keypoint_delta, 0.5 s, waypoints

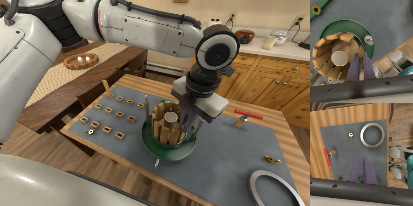R 406 207 118, 0 100 0, -62 0 -79, 12. L 104 326 200, 0 100 0, 60 0 -80, 10. Base. Head 17 46. Camera 521, 0 72 70, 100 0 0

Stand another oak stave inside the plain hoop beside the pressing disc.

R500500500 L500512500494501509506501493
